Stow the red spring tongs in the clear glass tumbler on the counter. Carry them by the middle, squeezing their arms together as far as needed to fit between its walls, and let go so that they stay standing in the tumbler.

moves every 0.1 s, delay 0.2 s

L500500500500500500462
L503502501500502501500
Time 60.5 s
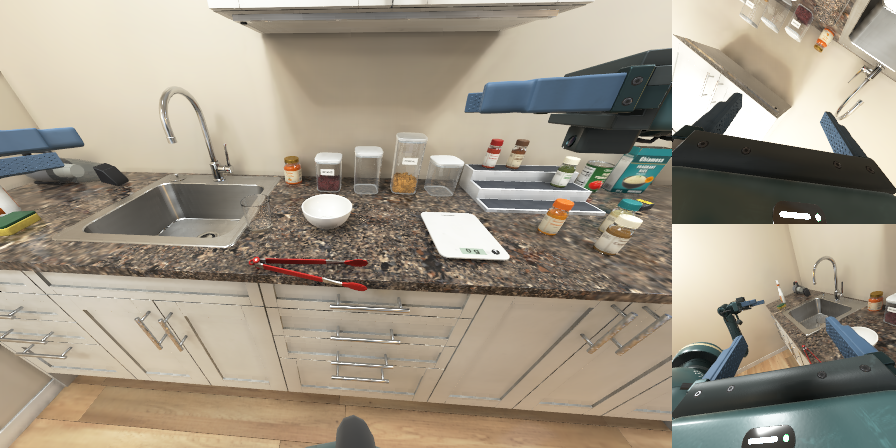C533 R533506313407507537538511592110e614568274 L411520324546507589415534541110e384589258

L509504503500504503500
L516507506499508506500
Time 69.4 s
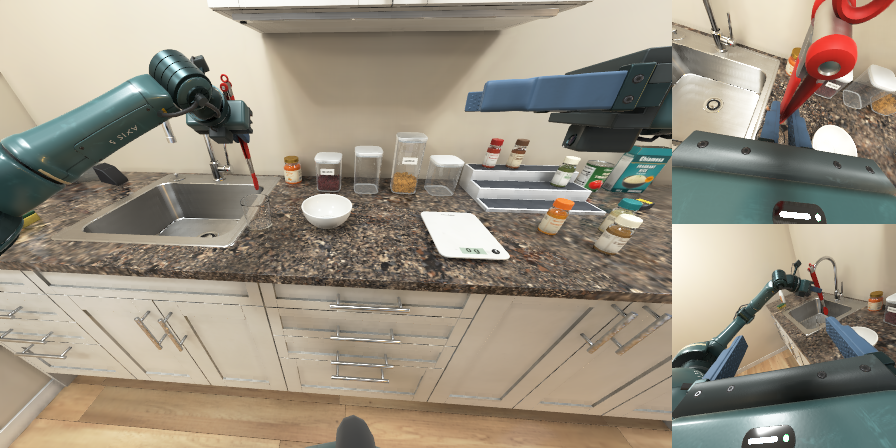C533 R533506313407507537538511592110e614568274 L442533395499555583600500501012e396533298

L500503500496500500500
L500508500491501500500
L500516499488501500500
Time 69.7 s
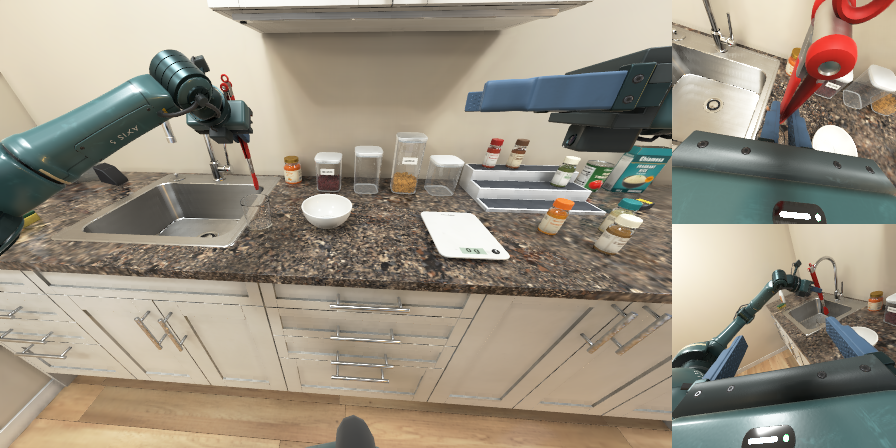C533 R533506313407507537538511592110e614568275 L442533395499556583600500501012e397532298

L499524499488501500500
L498529500492500500500
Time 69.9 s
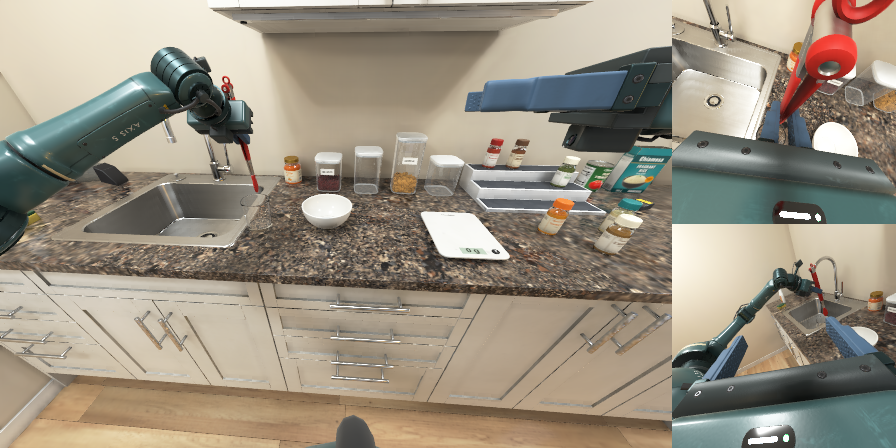C533 R533505313407507537538511592110e614568275 L442534395500561580600500500012e398532299

L499529501
L500528500
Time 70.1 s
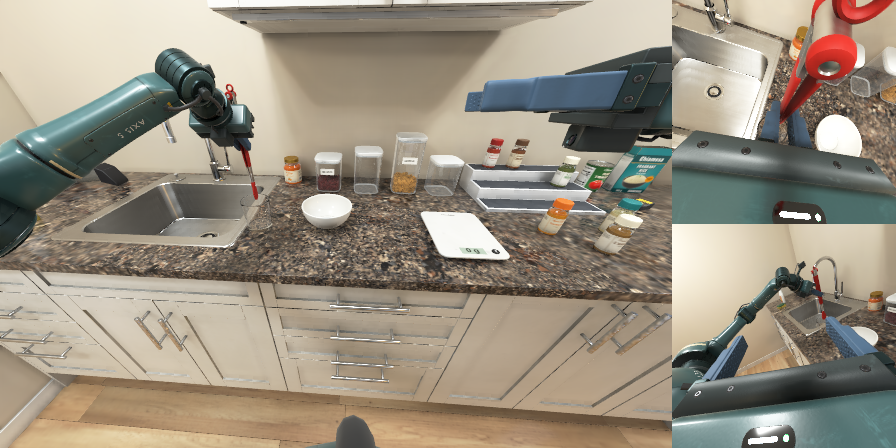C533 R533506313407507537538511592110e614568275 L441539394500568574600500500012e399532300

L500527499
L500522500
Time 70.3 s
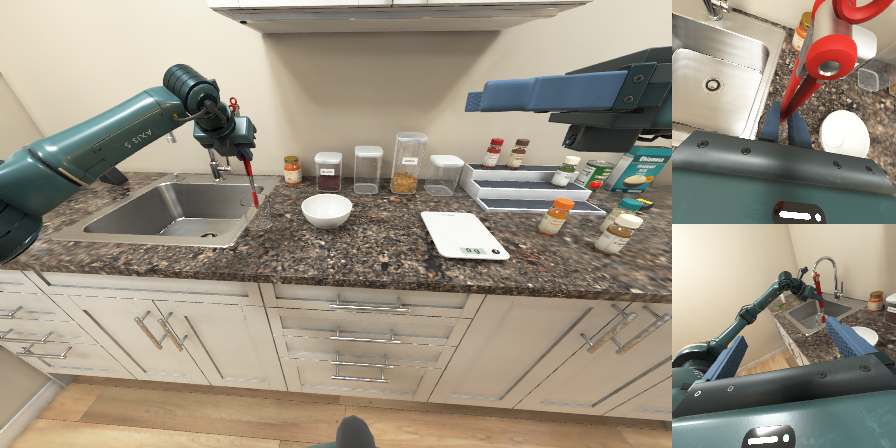C533 R533506313407507537538511592110e614568274 L441547395500569572600500500012e398536299

L500517500
L501512500
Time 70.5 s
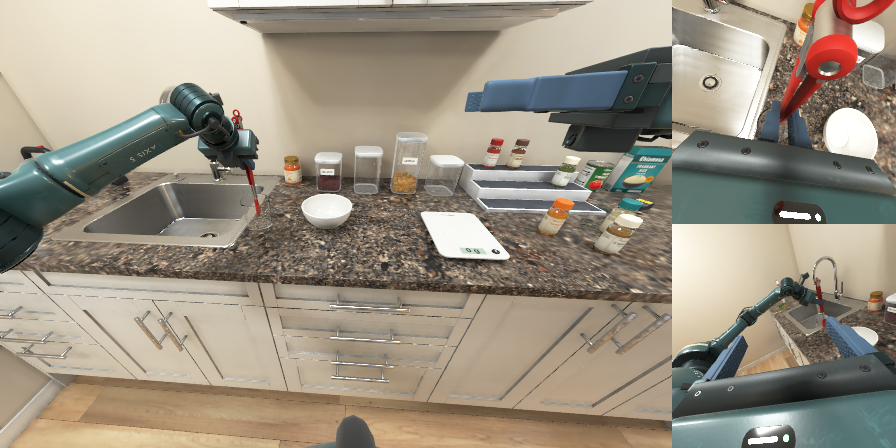C533 R533506313407507537538511592110e614568274 L441553394500569572600500500012e397538299

L500508500
hold
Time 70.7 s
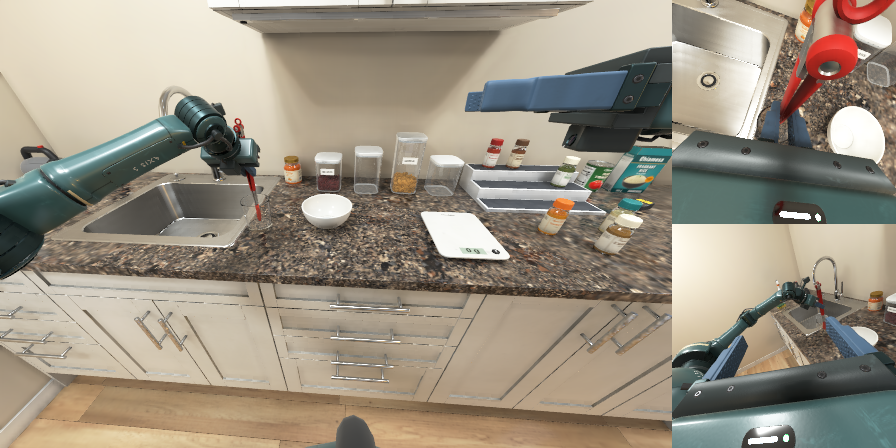C533 R533506313407507537538511592110e614568274 L441556395500569572600500500012e396539299

L499504500
hold
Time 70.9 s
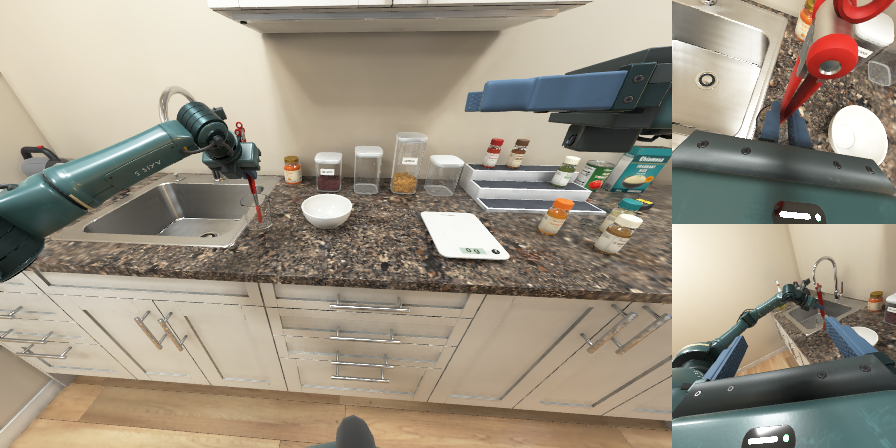C533 R533505313407507537538511592110e614568275 L441557395500569573600500500012e396540299

hold
L499505500499500500540
L499505500499500500540
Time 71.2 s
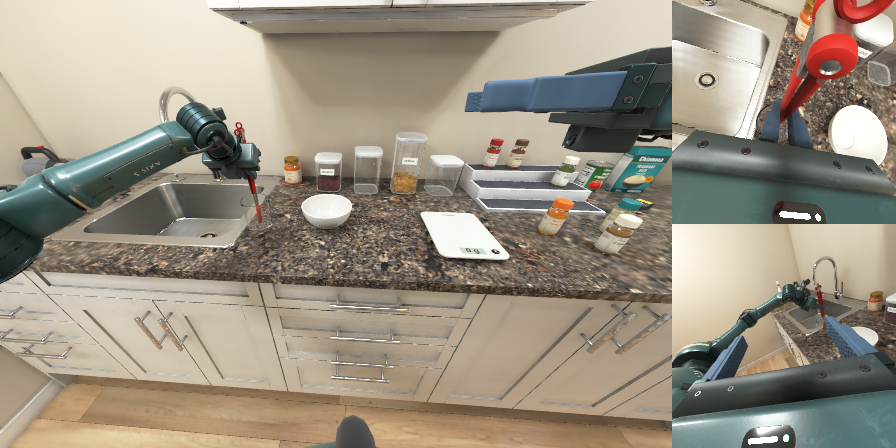C533 R533506313407507537538511592110e614568275 L441557395500569573600500500012e396540299

L499504500499500500540
L500502500500500501540
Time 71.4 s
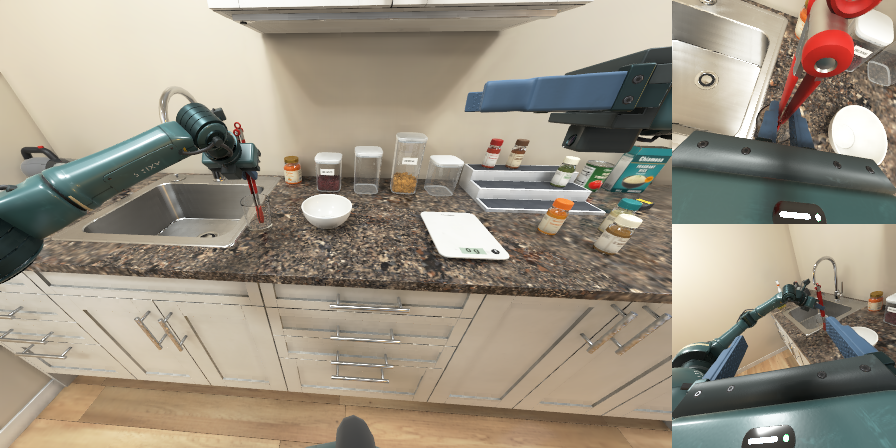C533 R533506313407507537538511592110e614568275 L441558395501569572600500500027e396540298

L500500500500500501534
L500499500500500500500
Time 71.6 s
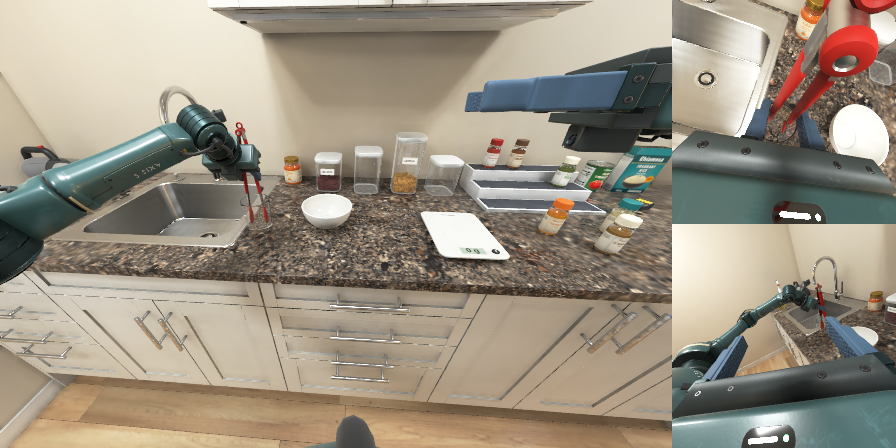C533 R533506313407507537538511592110e614568274 L441558394500569572600500500045e396540298

hold
L500500500
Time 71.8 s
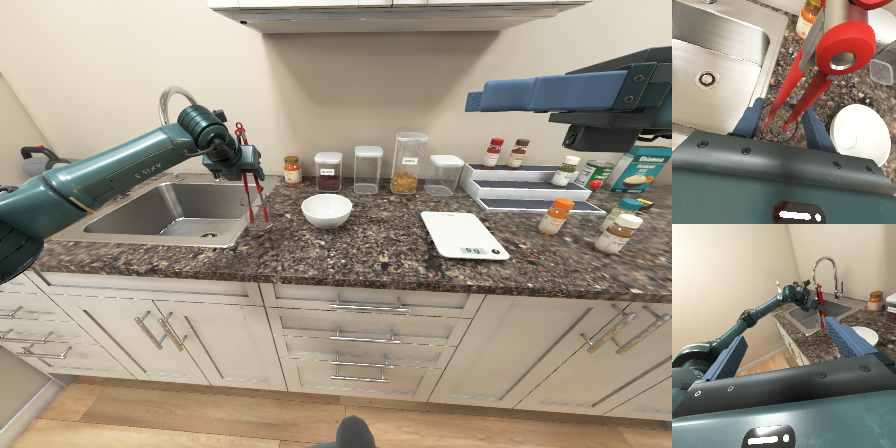C533 R533505313407507537538511592110e614568275 L441558394500569572600500500063e396540298

hold
hold
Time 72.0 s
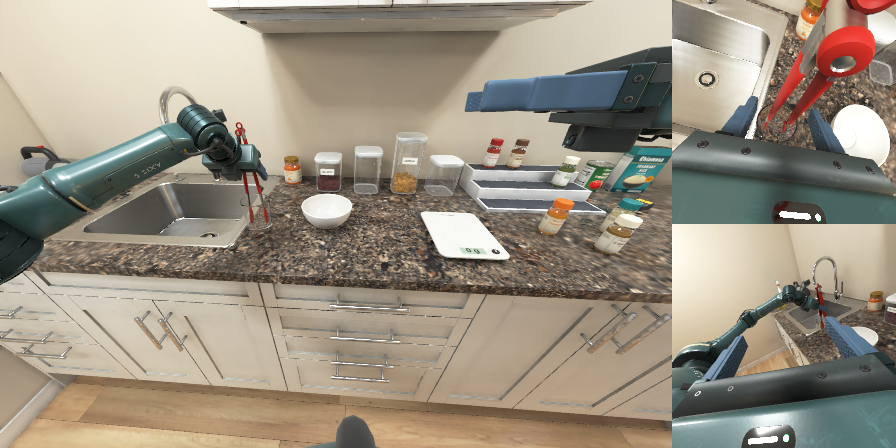C533 R533505313407507537538511592110e614568275 L441558394500569572600500500070e396540298

L500497497
L500491491
L500481483
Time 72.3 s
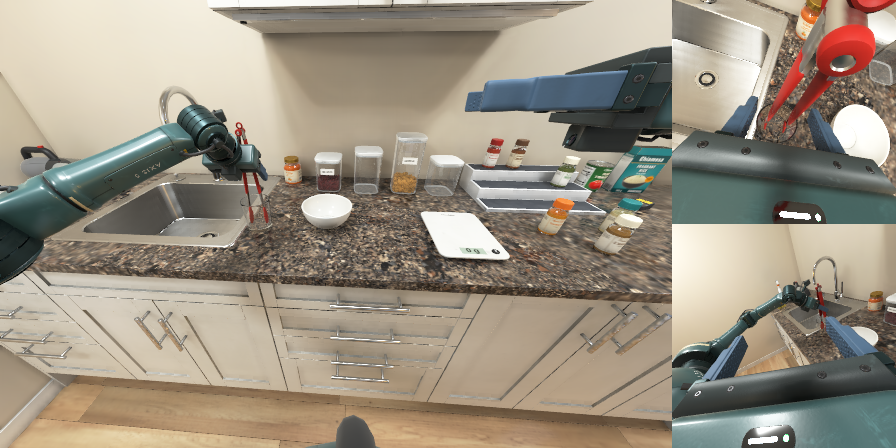C533 R533505313407507537538511592110e614568274 L441558394500569572600500500070e396540298

L500473475
L500468470
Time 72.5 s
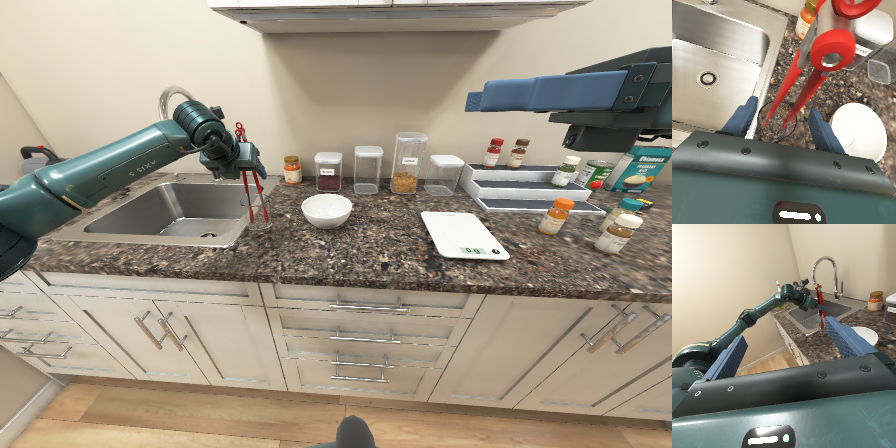C533 R533506313407507537538511592110e614568274 L441554391500569572600500500070e394539297

L499467468
L499469470
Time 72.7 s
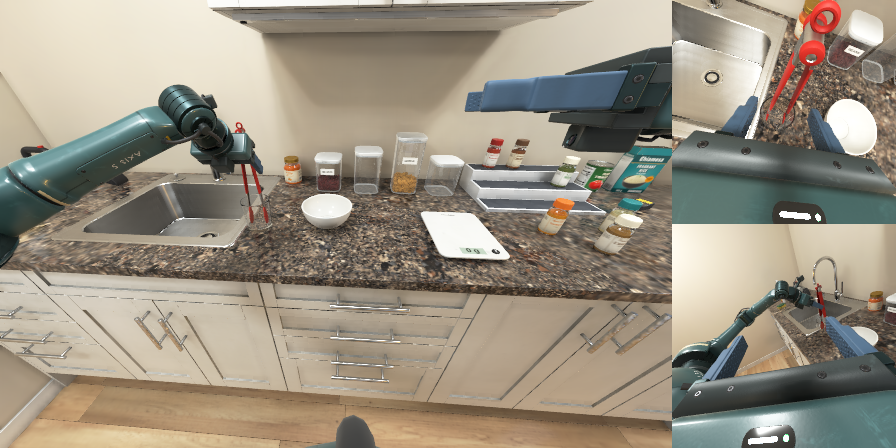C533 R533506313407507537538511592110e614568275 L441547384500569572600500500070e392536295

L500473474
L500480480
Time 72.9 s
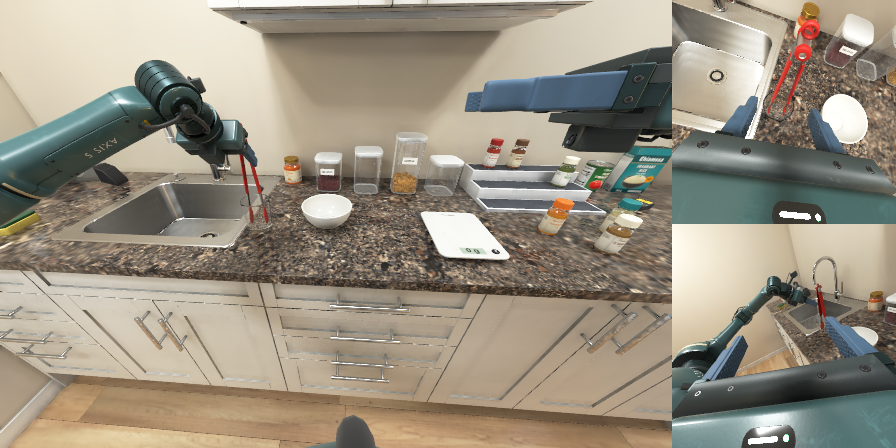C533 R533505313407507537537511592110e614568275 L441540378500569572600500500070e390534293

L500486487
L500492493
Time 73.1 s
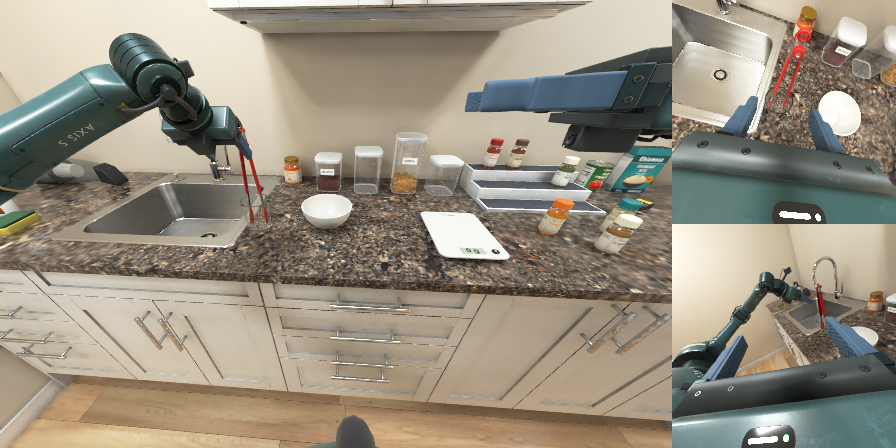C533 R533506313407507537537511592110e614568275 L441535373500569572600500500070e389532291

L500497497
hold
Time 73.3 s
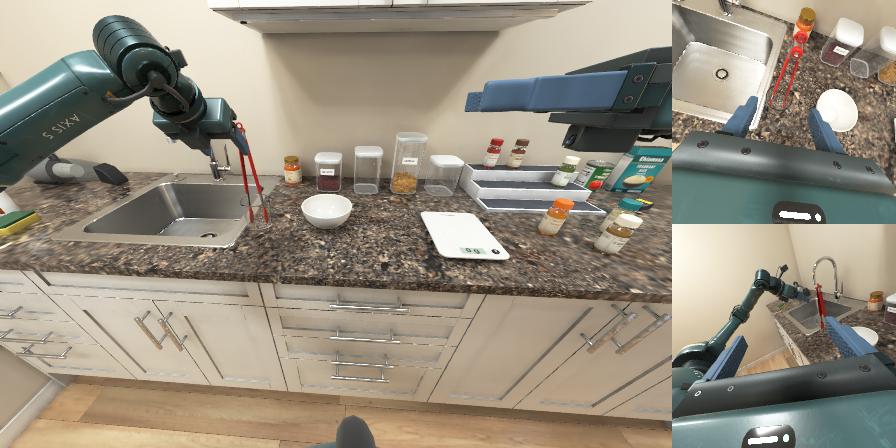C533 R533506313407507537537511592110e614568275 L441533371500569572600500500070e389531291

L500500500
hold
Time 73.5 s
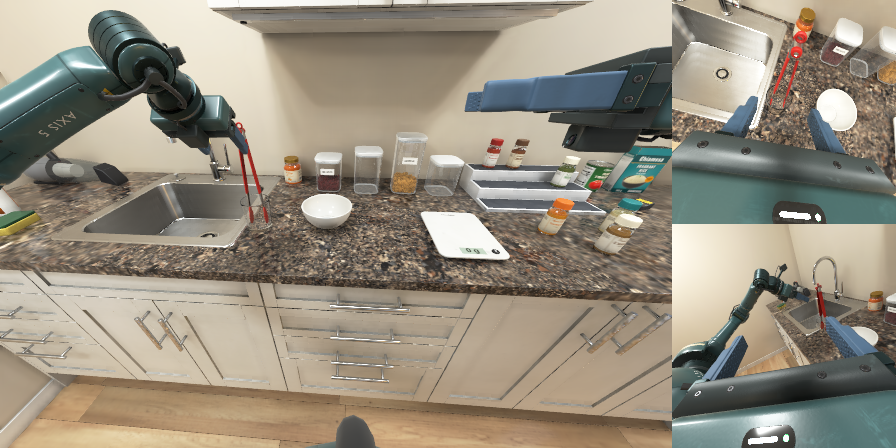C533 R533506313407507537538511592110e614568275 L441533371500569572600500500070e388531291

hold
hold
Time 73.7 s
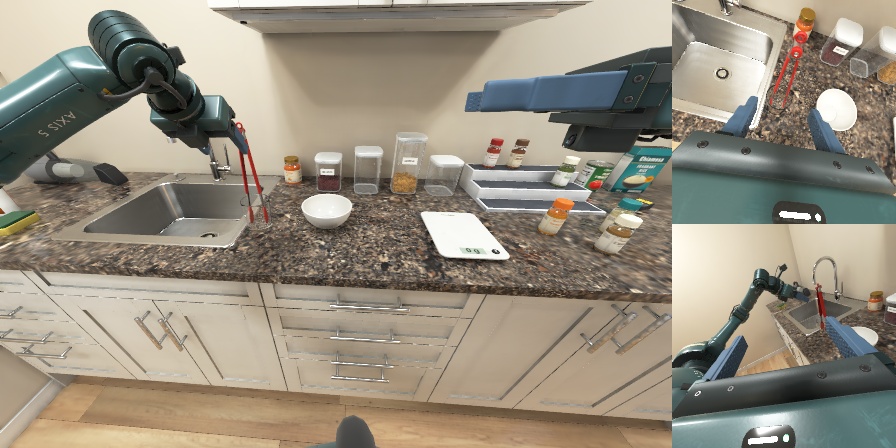C533 R533505313407507537538511592110e614568275 L441533371500569572600500500070e388531291

hold
hold
